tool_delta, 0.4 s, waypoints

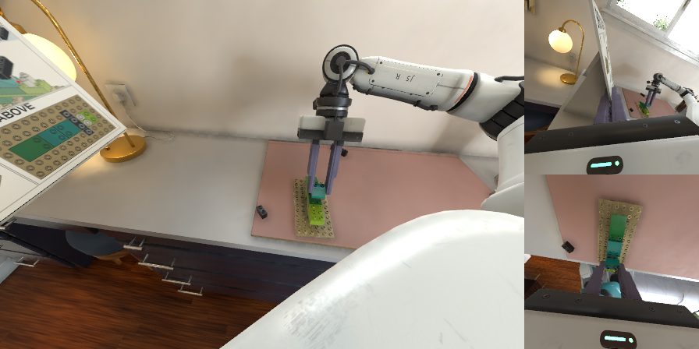R 139 331 283, -5 90 -44, 99 0 -10, 31. L -408 55 -34, 29 22 93, 85 -50 -15, 3. Base. Camera 439, 0 71 70, 100 0 0

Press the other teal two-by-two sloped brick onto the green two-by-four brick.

R510500516500500500470 L501501500499501500497 B500500500
